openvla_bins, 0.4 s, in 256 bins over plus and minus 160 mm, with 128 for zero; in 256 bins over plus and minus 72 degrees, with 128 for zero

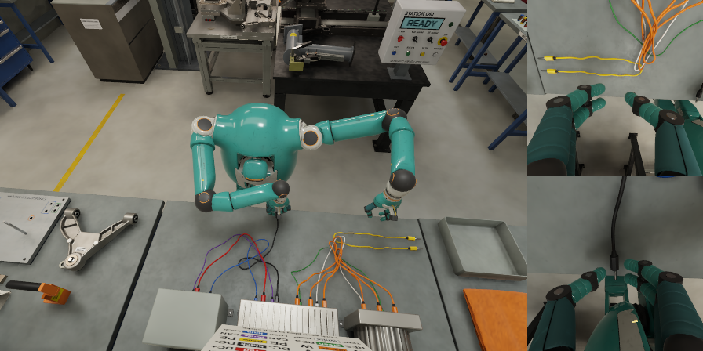R 68 173 1225, -1 51 86, -100 1 -1, 24, tips 0 -21 145, 12 20 146, -12 20 146. L 442 156 999, 0 60 80, -100 -7 5, 26, tips 0 22 145, 12 -22 147, -12 -21 146. Base. Camera 1972, 0 -60 -80

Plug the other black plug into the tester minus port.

128 128 128 128 128 128 50 128 128 128 128 128 128 128 128 128 128 128 128 128 128 128 54 128 128 128 128 128 128 128 128 128 128 128 128
